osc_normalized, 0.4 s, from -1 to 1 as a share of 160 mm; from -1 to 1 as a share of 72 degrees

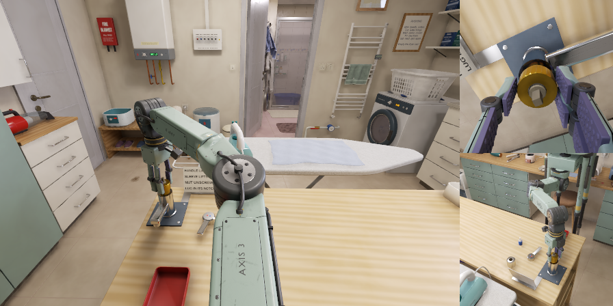R 829 234 136, 0 0 -100, -92 40 0, 44. Camera 248 2 546, 89 2 -45, 2 -100 0

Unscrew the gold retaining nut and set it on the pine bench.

[0.002, 0.002, 0.001, 0.000, 0.001, 0.405, 0.47]
